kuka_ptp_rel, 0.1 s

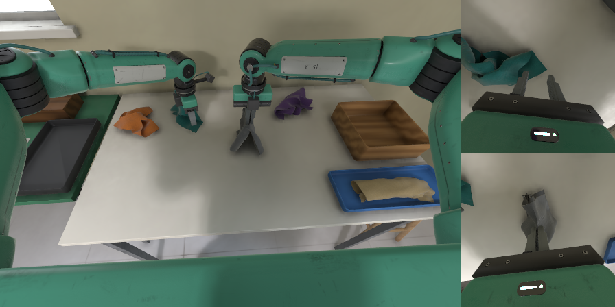R joints 98 27 -103 94 -84 80 66, 606 -90 125, 0 0 -100, -1 -100 0, 3. L joints 96 21 -112 74 101 -72 -23, 696 118 60, 0 0 -100, -96 -28 0, 41. Torso joints 572. Head -3 53. Camera 131 -4 574, 60 -3 -80, -5 -100 0

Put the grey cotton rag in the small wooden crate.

R: PTP_REL {A1 0.66, A2 1.51, A3 0.31, A4 0.64, A5 0.42, A6 0.73, A7 -0.88}
R: GRIP(2.5)
